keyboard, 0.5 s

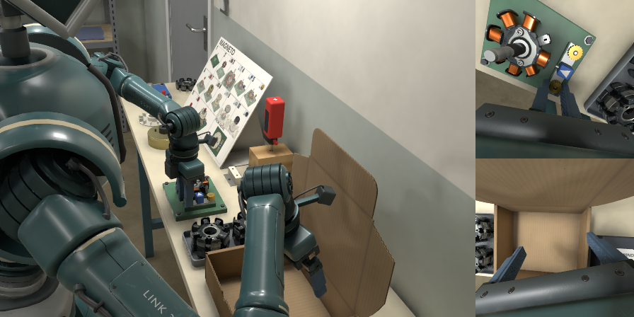R 117 571 638, 31 93 21, 56 0 -83, 110. L -107 674 991, 0 100 1, 55 0 -83, 21. Base. Camera 720, 1 49 87, 100 -3 0

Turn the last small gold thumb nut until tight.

L> d2 s2 q33
